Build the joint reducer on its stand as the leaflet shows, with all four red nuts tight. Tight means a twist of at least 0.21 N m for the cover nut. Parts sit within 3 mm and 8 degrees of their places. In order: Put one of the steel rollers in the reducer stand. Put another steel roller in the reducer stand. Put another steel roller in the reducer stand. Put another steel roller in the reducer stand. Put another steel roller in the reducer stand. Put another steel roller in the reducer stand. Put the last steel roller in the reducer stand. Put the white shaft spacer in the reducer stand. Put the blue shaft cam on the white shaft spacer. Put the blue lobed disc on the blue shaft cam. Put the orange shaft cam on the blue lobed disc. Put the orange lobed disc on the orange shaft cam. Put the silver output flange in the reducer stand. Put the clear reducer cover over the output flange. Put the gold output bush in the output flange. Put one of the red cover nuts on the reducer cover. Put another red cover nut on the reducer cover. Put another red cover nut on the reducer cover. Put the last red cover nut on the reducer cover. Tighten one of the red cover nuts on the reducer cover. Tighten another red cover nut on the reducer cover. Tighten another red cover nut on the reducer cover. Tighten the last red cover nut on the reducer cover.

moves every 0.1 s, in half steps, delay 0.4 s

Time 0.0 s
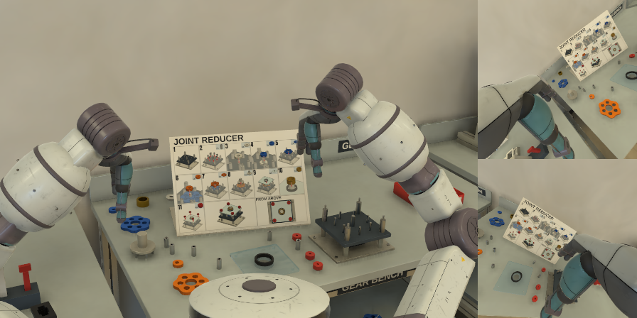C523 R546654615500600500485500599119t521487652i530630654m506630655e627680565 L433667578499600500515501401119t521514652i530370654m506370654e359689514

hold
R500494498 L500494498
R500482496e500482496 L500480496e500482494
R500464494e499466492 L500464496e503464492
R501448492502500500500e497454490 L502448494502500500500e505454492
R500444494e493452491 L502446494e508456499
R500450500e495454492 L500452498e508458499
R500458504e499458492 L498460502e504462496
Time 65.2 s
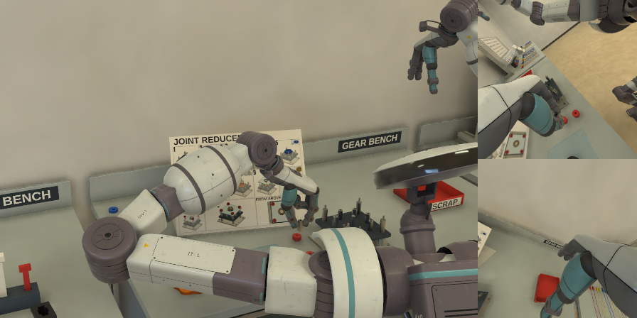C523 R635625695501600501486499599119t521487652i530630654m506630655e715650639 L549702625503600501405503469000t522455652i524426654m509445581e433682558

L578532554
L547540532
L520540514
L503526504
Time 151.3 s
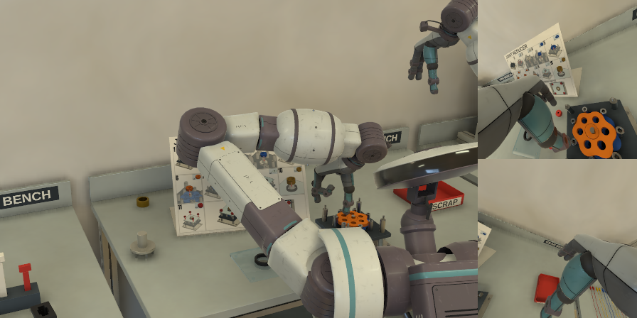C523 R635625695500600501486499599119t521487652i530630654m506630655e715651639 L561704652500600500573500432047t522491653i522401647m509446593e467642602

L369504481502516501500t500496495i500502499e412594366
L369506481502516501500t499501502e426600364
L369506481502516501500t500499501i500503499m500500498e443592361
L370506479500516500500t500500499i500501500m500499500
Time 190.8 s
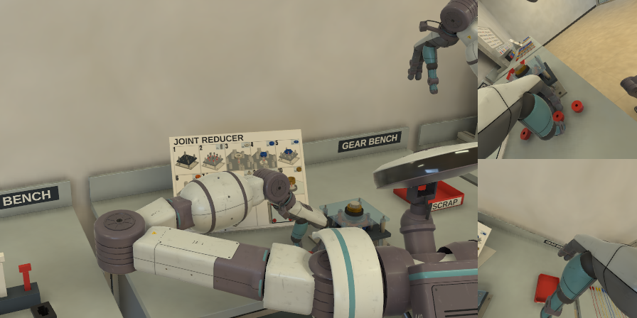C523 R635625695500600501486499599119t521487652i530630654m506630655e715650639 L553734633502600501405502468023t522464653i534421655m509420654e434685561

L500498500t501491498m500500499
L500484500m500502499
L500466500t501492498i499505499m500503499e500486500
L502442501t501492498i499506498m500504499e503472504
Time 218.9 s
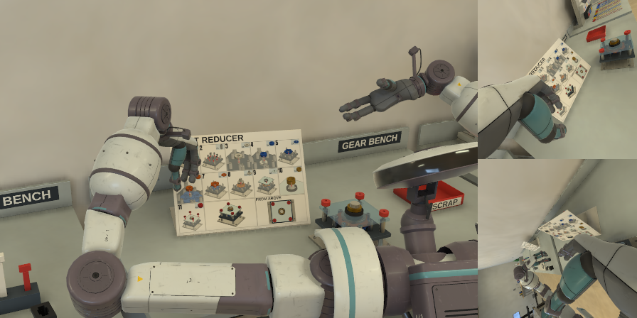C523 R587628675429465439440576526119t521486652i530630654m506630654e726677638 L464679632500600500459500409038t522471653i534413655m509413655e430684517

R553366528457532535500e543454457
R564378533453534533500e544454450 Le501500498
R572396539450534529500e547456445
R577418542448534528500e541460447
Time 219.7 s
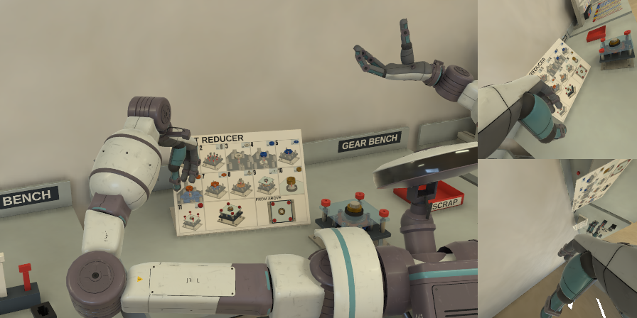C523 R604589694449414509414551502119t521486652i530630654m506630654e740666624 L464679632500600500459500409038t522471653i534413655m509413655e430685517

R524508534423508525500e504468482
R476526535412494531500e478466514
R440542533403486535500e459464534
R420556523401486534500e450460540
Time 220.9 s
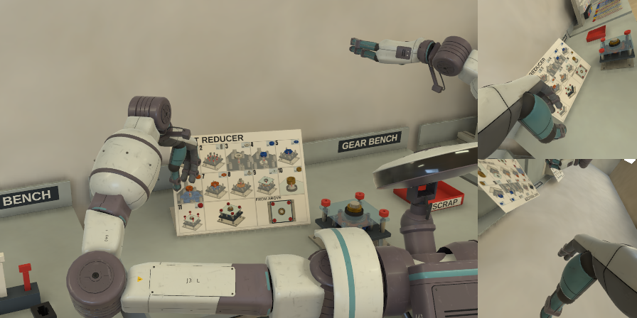C523 R600613713479520596402489481119t521486652i530630654m506630654e731647625 L464679632500600500459500409038t522471653i534413655m509413655e430684517

R516600459444502493500e504502497
R517588455446502492500e504502497
R519580451449500491500e503504499
R518568449452500493500e503504499
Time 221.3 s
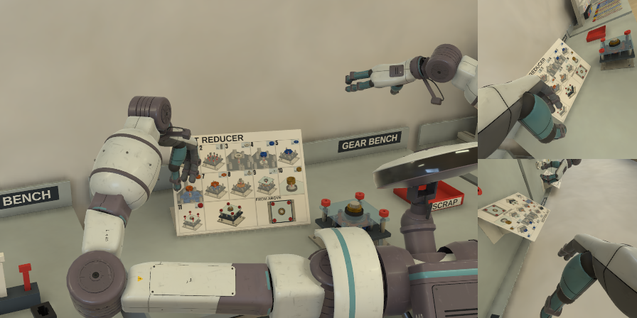C523 R603642708484562577401488490119t521486652i530630654m506630654e732648625 L465679632500600500459500409038t522471653i534413655m509413655e430684517

R515558450457500492500e503502499
R515548452459500493500e503502499
R516542454463498493500e501498498
R514534458467498495500e501498498
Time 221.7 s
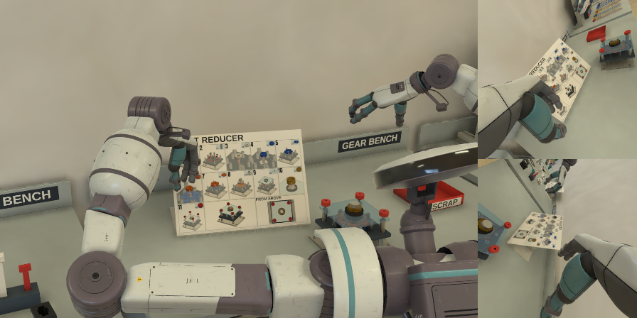C523 R607661697489586549401490495119t521486652i530630654m506630654e733649624 L464679632500600500459500409038t522471653i534413655m509413655e430685517

R514526462471498495500
R512522466474500494500
R509518471478500496500e500502500
R507514477481498498500e497498501
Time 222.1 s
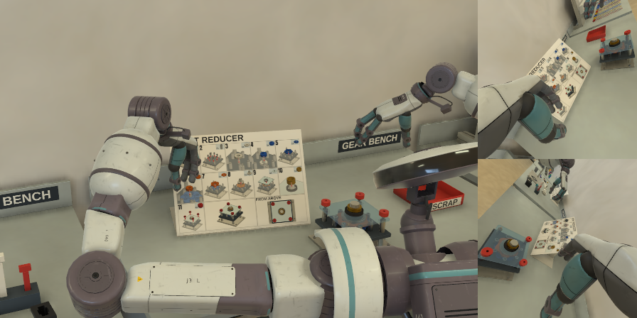C523 R610672684494597521400494497119t521486652i530630654m506630654e734649623 L464679632500600500459500409038t522471653i534413655m509413655e430684517

R507510481486498497500
R505506485490500497500
R504504491492500498500
R502502496
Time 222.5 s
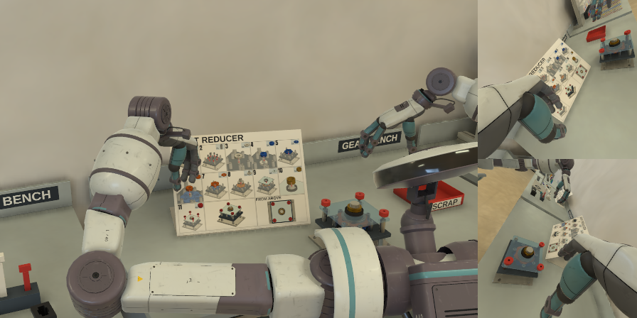C523 R613676677496600505400496497119t521486652i530630654m506630654e734650623 L464679632500600500459500409038t522471653i534413655m509413655e430685517

hold
hold
hold
R500496500 L500498500
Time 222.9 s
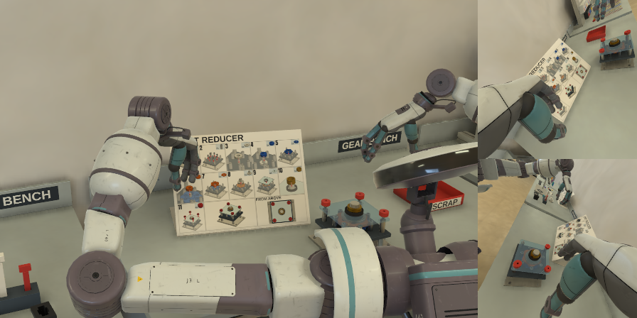C523 R614677675497600500400497497119t521486652i530630654m506630654e734650623 L464679632500600500459500409038t522471653i534413655m509413655e430684517

R501490498e499516511 L500490500e500490500
R501480498e498528519 L500480500e501480498
R501472498e497524521 L501470498e502470496
R501464498e494512517 L501462498e502462496
R499454497e490502515 L501454498e501454498
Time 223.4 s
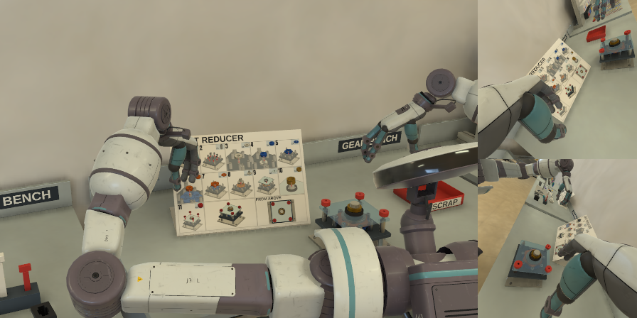C523 R614677675497600500400497497119t521486652i530630654m506630654e734651624 L464678632500600500459500409038t522471653i534413655m509413655e430684518

R498448499e488496516 L500448500e501452503
R500444500e486492515 L500444500e499454506
R499450502e488488512 L500450500e500458504
R499458502e490484506 L500460500e500462500
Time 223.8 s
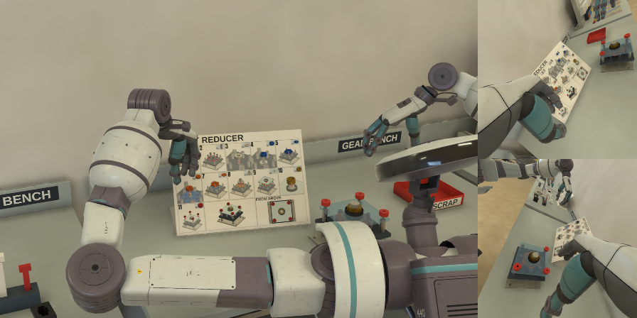C523 R614670674497600500400497497119t521486652i530630654m506630654e733654628 L464671632500600500459500409038t522471653i534413655m509413655e430676517

R500466500503500499500e493482505 L500464500e501466498
R500464500e493484505 L500462500e500466500
R499466497500500500500e493482505 L502466501e500468500
R500468500e494482504 L502468501e501470498
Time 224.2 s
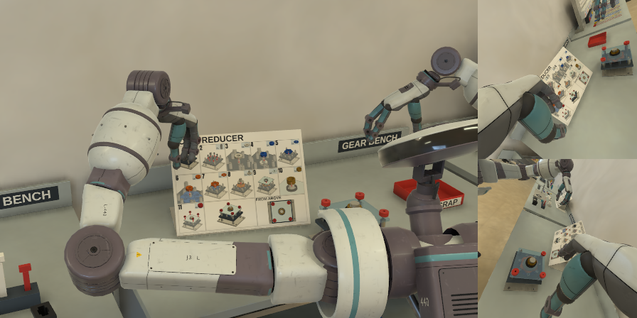C523 R614658674497600500400497497119t521486652i530630654m506630654e730651630 L464660632500600500459500409038t522471653i534413655m509413655e430667518

R500470500e494482504 L500470500e499470497
R500464500e491482505 L500464500e500468500
R500464500e491482505 L500464500502500501500e500468500
R500466500e491482505 L500466500e500470500
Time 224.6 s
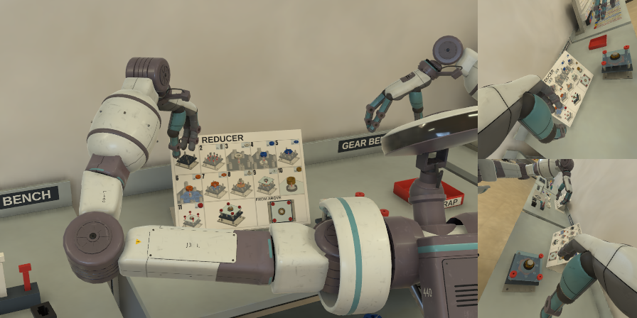C523 R614652674497600501400497497119t521486652i530630654m506630654e729648631 L465653632500600500459500409038t522471653i534413655m509413655e431660518

R500472500e495482502 L500472500e499472497
R500470500e494480504 L500472500e500472500
R500470500e494480504 L500470500e499474502
R498472499e494482504 L498470499e499476502
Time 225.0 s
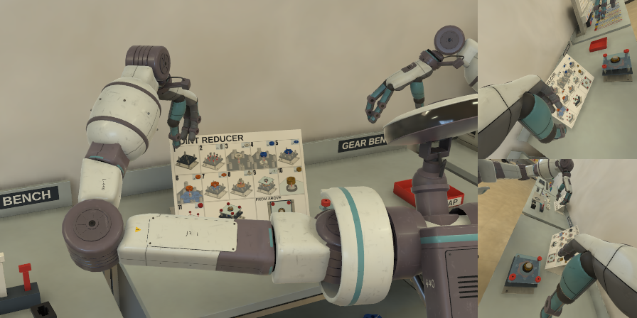C523 R614645674497600500400497497119t521486652i530630654m506630654e727644632 L465646632500600501459501409038t522471653i534413655m509413655e431654518

R500474500e493484501 L498474499e500476500
R500476500e496486500 L500476500e500476500
R500476500e496484500 L502476501e500476500
R500474500e494484499 L500472500e498476504
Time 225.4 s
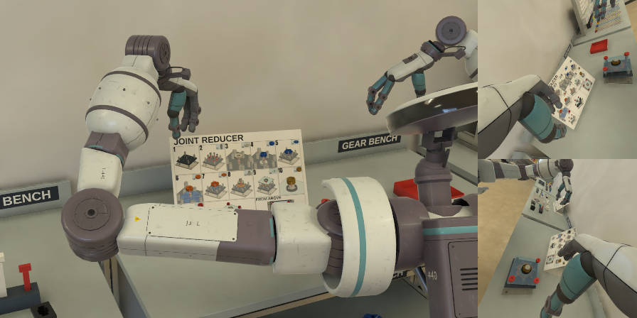C523 R614638674497600500400497497119t521486652i530630654m506630654e726640632 L465640632500600501459501409038t522471653i534413655m509413655e431648519

R500474500e494484499 L500474500e498478504
R500472500e494482499 L500474500e497480505
R500472500e494482499 L500472500e498482508
R500472500e494482499 L500474500e499482506
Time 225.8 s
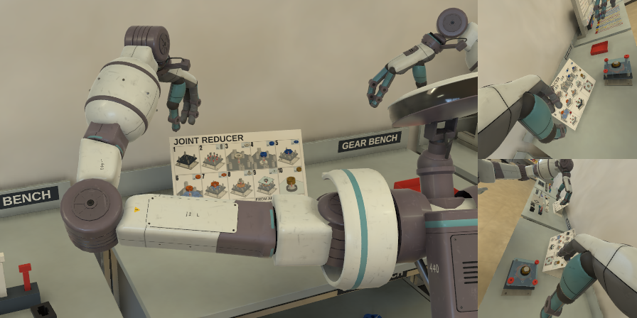C523 R614633674497600501400497497119t521486652i530630654m506630654e725637633 L464635632500600501459501409038t522471653i534413655m509413655e431643519

R500472500e491484500 L500472500e501480503
R500466500e491478500 L501464498e502472501
R501462498e490474497 L500462500e502466501
R501462498e490472497 L500460500e501460498
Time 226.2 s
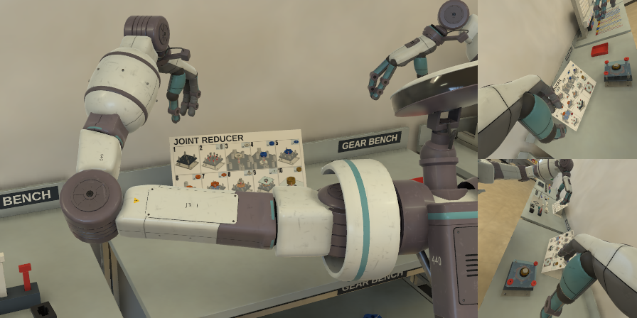C523 R614627674497600501400497497119t521486652i530630654m506630654e724633633 L464629632499600501459501409038t522471653i534413655m509413655e431639520

R500460500e488472497 L500462500e501460498
R499462502e486474497 L500460500e503460499
R499468502e485478495 L499468502e502462496
R499478502e488482492 L499476502e502462492
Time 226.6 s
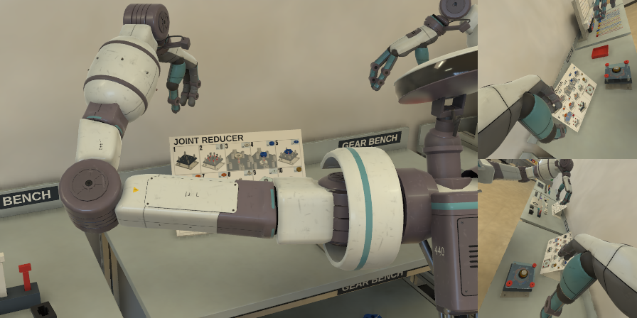C523 R614620674497600501400497497119t521486652i530630654m506630654e722628633 L464622632500600501459501409038t522471653i534413655m509413655e431633520

R499488502e486496497 L501488503498500499500e502476496
R498500504498500499500e485512504 L501498503e502496505
R498506504e488516507 L500504504
hold
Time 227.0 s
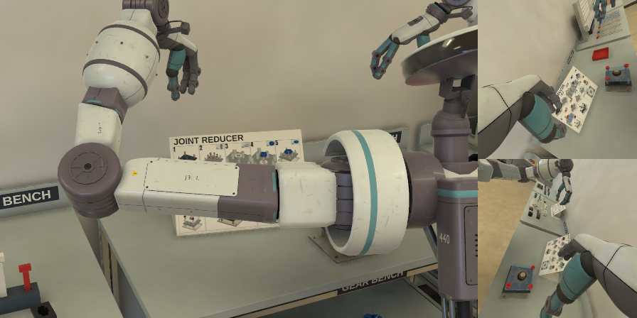C523 R614613674497600501400497497119t521486652i530630654m506630654e719624632 L464614632500600501459501409038t522471653i534413655m509413655e432624520

R500496500
hold
hold
hold
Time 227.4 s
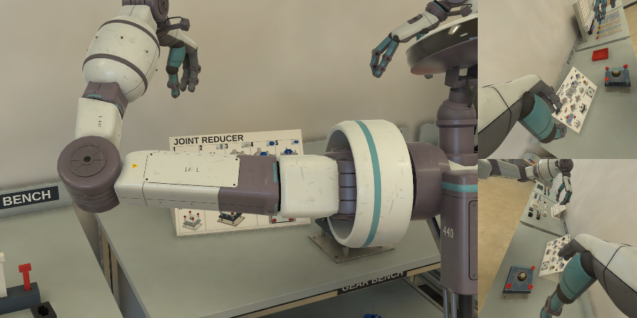C523 R614613675497600499400497497119t521486652i530630654m506630654e717626632 L464614633500600500459500409038t522471653i534413655m509413655e432624520

Ri501500500m501500500
Ri503500500m502500500
Ri503500500m503500500
hold
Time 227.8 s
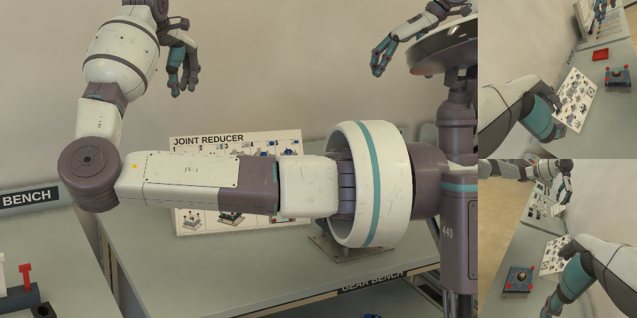C523 R614612674497600500400497497119t521486652i530630654m506630654e717626632 L464614632500600500459500409038t522471653i534413655m509413655e432624520

Ri501500500
hold
hold
hold
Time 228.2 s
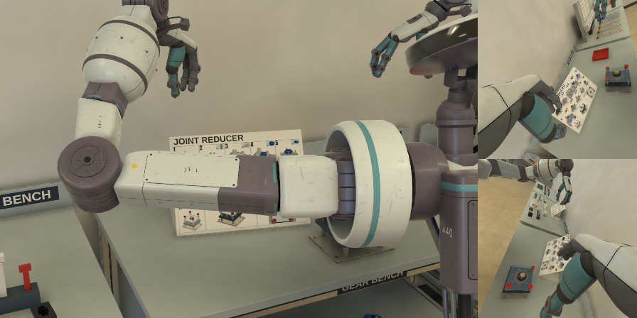C523 R614613675497600500400497497119t521486652i533629654m509630654e717626632 L464614632500600500459500409038t522471653i534413655m509413655e432624520

B504500502
B513500507
B525499514
B538499521
B548499527
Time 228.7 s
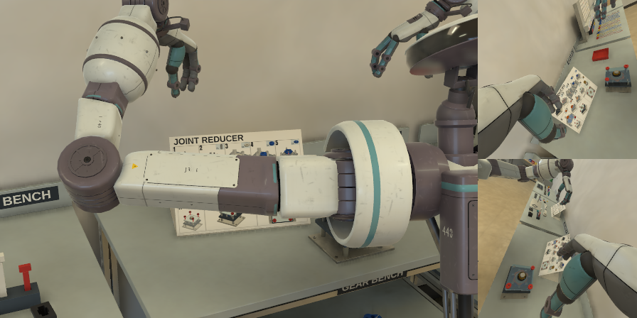C523 R614613675497600500400497497119t521486652i533629654m509630654e717626633 L464614632500600500459500409038t522471653i534413655m509413655e432624521

B557499531
B563499534
B567500537
B569500538
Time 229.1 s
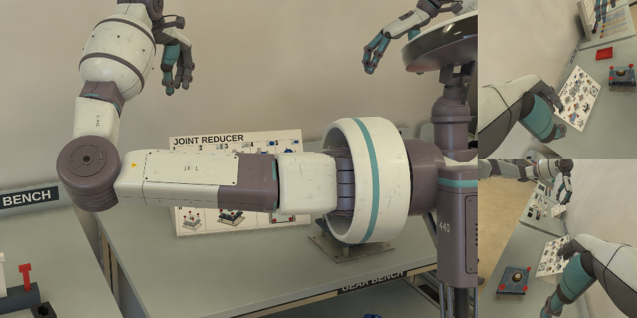C523 R603612688497600500400497491119t521486652i533629654m509630654e708626652 L456613638500600501464500407038t522471653i534413655m509413655e430624525

B568500538
L497502500 B565499536
B559499533
B552499529
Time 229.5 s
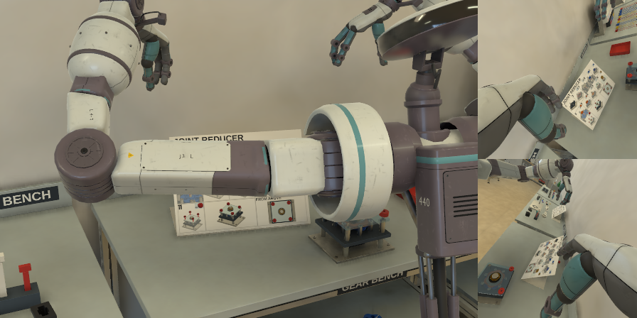C523 R580612715497600499402497481119t521486652i533629654m509630654e689626689 L440613649500600500474500403038t522471653i534413655m509413655e425624533

B542500524
B532500518
B520500511
hold
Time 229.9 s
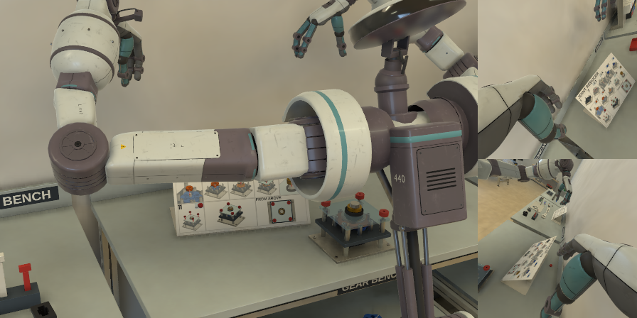C523 R556613737498600499404497471119t521486652i533629654m509630654e667626721 L423614658500600500483500401038t522471653i534413655m509413655e420624541

hold
hold
hold
hold
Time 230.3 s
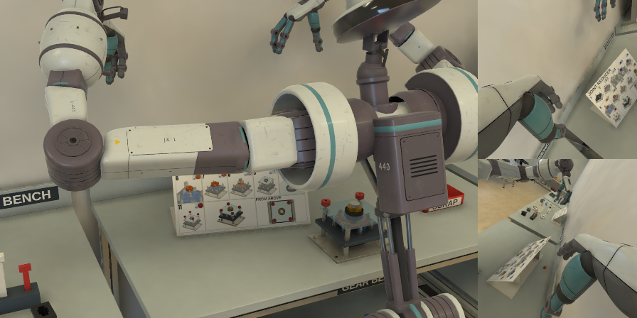C523 R546613744498600499405497468119t521486652i533629654m509630654e658625733 L416614661500600500487500401038t522471653i534413655m509413655e417624543

hold
hold
hold
hold
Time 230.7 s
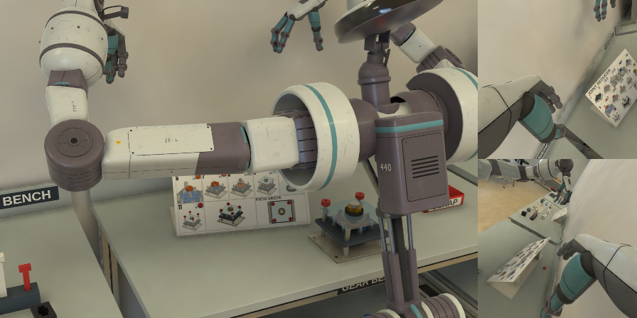C523 R548612743497600499405497468119t521486652i533629654m509630654e659626732 L417613659500600500487500401038t522471653i534413655m509413655e418624543

hold
hold
R496502502
R487504499
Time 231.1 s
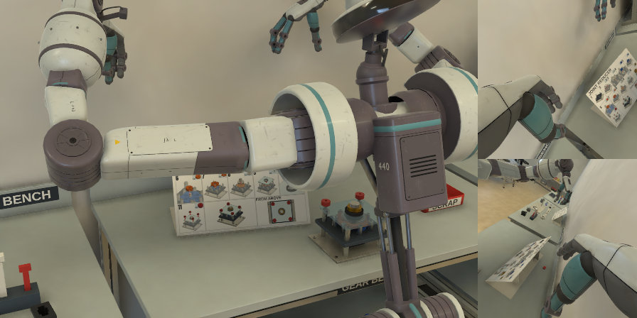C523 R547613743497600499405497468119t521486652i533629654m509630654e658626733 L416614660500600500487500401038t522471653i534413655m509413655e418624543

R470510494497496500500e486492503
R450516489496494502500e476486505
R431522486494494503500e466482507
R414528481494494503500e458480507
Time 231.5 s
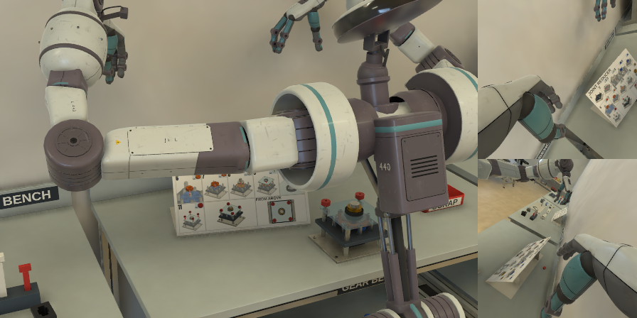C523 R547613743497600499405497468119t521486652i533629654m509630654e658626733 L417614660500600500487500401038t522471653i534413655m509413655e418624543

R401538477493492502500e448476509
R393544475493492502500e441470508
R386554474493494502500e438468505
R384556472494498503500e435462503
